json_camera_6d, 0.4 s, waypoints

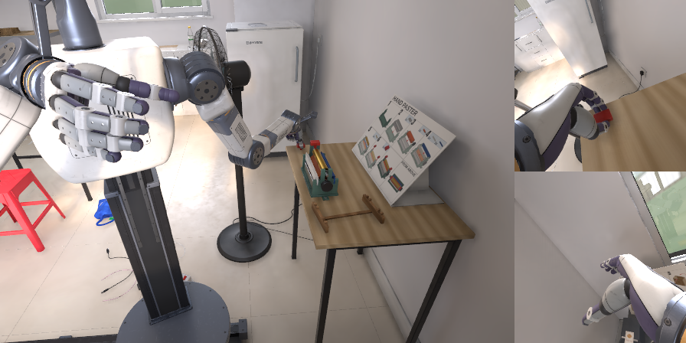R -107 -72 317, 98 17 8, 1 37 -93, 96, tips 15 -12 123, 21 106 124, 4 106 125, -13 107 122, -28 104 102. L 206 -131 1432, 35 74 57, 11 58 -81, 19, tips 15 -28 125, 24 -62 125, 6 -62 125, -10 -40 65, -22 -39 59. Camera 685, -3 -85 -53
{"right": {"position": [-0.107, -0.072, 0.317], "rotation": [0.187, -0.915, -0.358, 0.007, 0.365, -0.931], "gripper": 0.096, "thumb": [0.015, -0.012, 0.123], "index": [0.021, 0.106, 0.124], "middle": [0.004, 0.106, 0.125], "ring": [-0.013, 0.107, 0.122], "little": [-0.028, 0.104, 0.102]}, "left": {"position": [0.206, -0.131, 1.432], "rotation": [0.931, -0.345, -0.120, 0.109, 0.575, -0.811], "gripper": 0.019, "thumb": [0.015, -0.028, 0.125], "index": [0.024, -0.062, 0.125], "middle": [0.006, -0.062, 0.125], "ring": [-0.010, -0.040, 0.065], "little": [-0.022, -0.039, 0.059]}}

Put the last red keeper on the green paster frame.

{"right": {"position": [-0.107, -0.072, 0.317], "rotation": [0.187, -0.915, -0.357, 0.008, 0.365, -0.931], "gripper": 0.096, "thumb": [0.015, -0.012, 0.123], "index": [0.021, 0.106, 0.124], "middle": [0.004, 0.106, 0.125], "ring": [-0.013, 0.107, 0.122], "little": [-0.028, 0.104, 0.102]}, "left": {"position": [0.205, -0.139, 1.426], "rotation": [0.931, -0.345, -0.120, 0.108, 0.576, -0.811], "gripper": 0.003, "thumb": [0.020, -0.067, 0.106], "index": [0.021, -0.042, 0.117], "middle": [0.005, -0.043, 0.116], "ring": [-0.010, -0.040, 0.061], "little": [-0.020, -0.040, 0.055]}}
